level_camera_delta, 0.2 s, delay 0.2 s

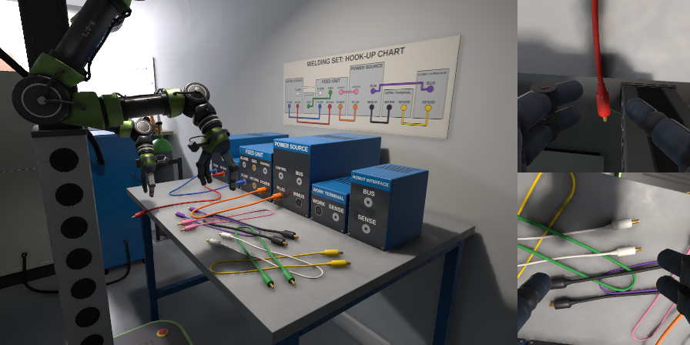R -113 220 838, 4 100 5, -79 0 62, 84, tips 0 -51 146, 12 50 147, -12 50 147. L -431 341 1169, -4 99 9, 51 10 -85, 33, tips 0 26 145, 12 -24 146, -12 -25 147. Base. Camera 1230, 0 22 97, 100 0 0

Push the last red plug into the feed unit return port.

R500500501500500500501t500500500i500501500m500501500 L467531485502478498501t500499500i500500500m500501500 B500500500
